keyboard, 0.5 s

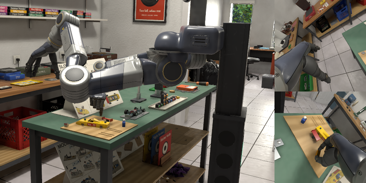R -165 459 1570, 1 100 -3, 2 -3 -100, 8, tips 15 29 124, 16 61 125, 7 44 70, -10 40 61, -21 39 55. L -354 223 1260, 0 100 0, 94 0 -34, 96, tips 15 12 123, 21 -106 124, 4 -106 125, -13 -107 122, -28 -104 102. Base. Camera 499, 1 21 98, 100 -4 0

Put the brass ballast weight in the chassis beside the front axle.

R> d67 r24 w48 i4 q21 l4 x8 thumb 0 -5 1 index -1 4 1 middle 0 0 -5 ring 0 1 -3 little -1 0 -3
